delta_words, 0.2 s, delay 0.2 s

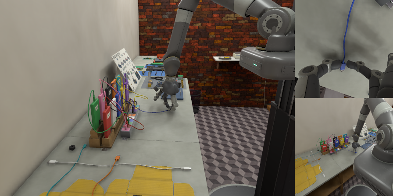R 119 519 1237, -2 100 7, -39 -7 92, 12, tips 0 -19 158, 30 124 157, 0 17 160, -30 125 157. Base. Camera 1338, 0 34 94, 100 1 0

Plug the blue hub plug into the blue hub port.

R down 4 close 1t500500500i500500500m500501500r500499500
